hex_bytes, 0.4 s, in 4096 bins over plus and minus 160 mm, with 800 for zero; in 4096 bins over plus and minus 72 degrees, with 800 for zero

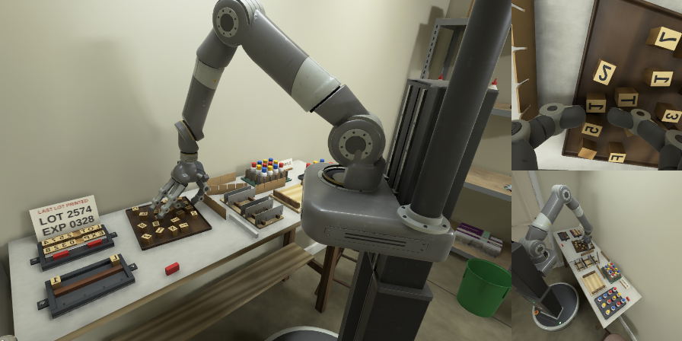R -218 535 898, -4 100 -4, -70 -6 -71, 25, tips 0 -25 158, 30 124 157, 0 23 160, -30 125 157. Base. Camera 571, 2 39 92, 100 -6 0

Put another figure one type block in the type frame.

7FA7FC852800800807D68800800800800800800800800800800800800800800800
